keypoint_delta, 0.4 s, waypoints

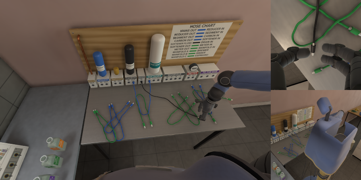R 486 832 434, 5 100 -2, 38 0 92, 25, tips 0 -25 159, 15 23 160, -15 23 160. Base. Head -9 51. Camera 885, 0 78 63, 100 1 0

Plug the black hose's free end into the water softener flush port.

R495540503498501495502501503t500500500i500500500m500500500 E500500
